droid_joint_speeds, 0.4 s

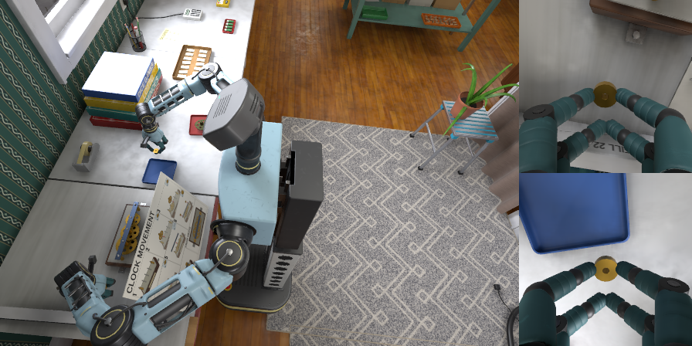R joints 77 58 -99 87 -97 68 -142, 522 -336 61, 1 0 -100, 99 -14 1, 19, tips 18 -17 130, 19 18 130, -19 6 127, -19 -6 127. L joints 93 47 -123 84 95 -58 48, 540 290 60, 1 0 -100, -97 -23 -1, 18, tips 19 17 131, 19 -18 131, -19 -5 127, -19 7 127. Torso joints 736. Base. Camera 59 430 1166, -1 -53 -85, -99 -9 7

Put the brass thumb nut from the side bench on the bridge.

[0.19, -0.35, 0.03, 0.18, 0.01, 0.27, -0.21, 0.97, 0.000, 0.000, 0.000, 0.000, 0.000, 0.000, 0.000, 0.000, 0.000, 0.000, 0.000, 0.000, 0.32, -0.08, -0.07, 0.43, 0.02, -0.12, 2.15, 0.97, 0.000, 0.000, 0.000, 0.000, 0.000, 0.000, 0.000, 0.000, 0.000, 0.000, 0.000, 0.000, -0.004, 0.000, 0.000, 0.000]
